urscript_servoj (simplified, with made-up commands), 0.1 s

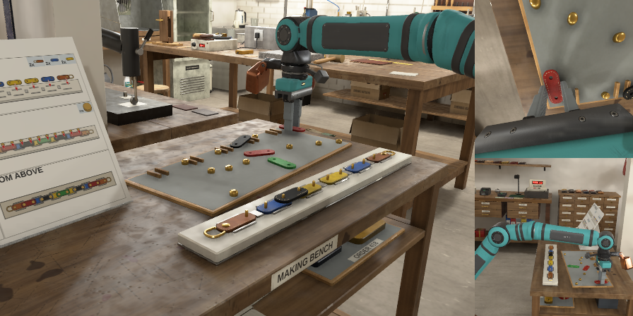R joints 28 32 61 0 87 -17, 856 -427 33, -1 0 -100, 19 98 0, 27. Camera 512 704 333, 38 -87 -32, -91 -41 2
servoj([0.4920, 0.5506, 1.0662, -0.0001, 1.5251, -0.3003])
rq_move(192)

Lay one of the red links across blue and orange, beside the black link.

servoj([0.4625, 0.5051, 1.0904, -0.0041, 1.5399, -0.3579])
rq_move(203)
